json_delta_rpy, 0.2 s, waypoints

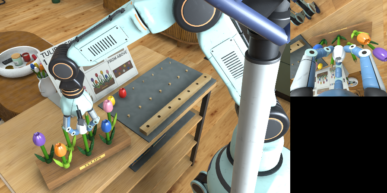R 391 313 197, 0 0 -100, 85 53 0, 28, tips 0 -21 146, 19 12 146, -19 11 146. Base. Camera -118 590 833, 48 -55 -68, -76 -65 0

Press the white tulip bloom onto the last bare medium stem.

{"arm": {"position": {"x": 0.0, "y": 0.0, "z": -8.0}, "rotation": {"roll": 0.1, "pitch": -0.1, "yaw": 0.0}, "grip": 0.09, "thumb": {"thumb_x": 0.0, "thumb_y": 26.2, "thumb_z": -14.2}, "index": {"index_x": -32.6, "index_y": -19.4, "index_z": -22.9}, "middle": {"middle_x": 32.3, "middle_y": -18.6, "middle_z": -22.1}}, "base": {"forward": 0.2, "left": 0.5, "turn_left": 0.0}}
